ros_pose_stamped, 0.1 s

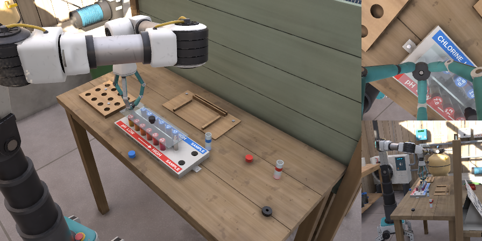R 414 -188 85, 0 0 -100, -10 -99 0, 20, tips 0 -17 198, 14 9 198, -14 9 199. Base. Camera -362 -825 814, 68 37 -64, 45 -89 -4
pose: {position: {x: 0.4142, y: -0.1876, z: 0.0854}, orientation: {x: 0.999, y: -0.052, z: 0.001, w: 0.002}}
gripper: {position: 0.0202}
thumb: {thumb_x: 0.0000, thumb_y: -0.0171, thumb_z: 0.1978}
index: {index_x: 0.0136, index_y: 0.0086, index_z: 0.1983}
middle: {middle_x: -0.0137, middle_y: 0.0088, middle_z: 0.1986}
base: {forward: 0.0000, left: 0.0000, turn_left: 0.000}

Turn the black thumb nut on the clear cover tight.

pose: {position: {x: 0.4152, y: -0.1867, z: 0.0865}, orientation: {x: 0.935, y: -0.354, z: -0.001, w: 0.001}}
gripper: {position: 0.0181}
thumb: {thumb_x: 0.0000, thumb_y: 0.0066, thumb_z: 0.1888}
index: {index_x: -0.0164, index_y: -0.0115, index_z: 0.1833}
middle: {middle_x: 0.0162, middle_y: -0.0113, middle_z: 0.1826}
base: {forward: 0.0001, left: -0.0001, turn_left: 0.000}
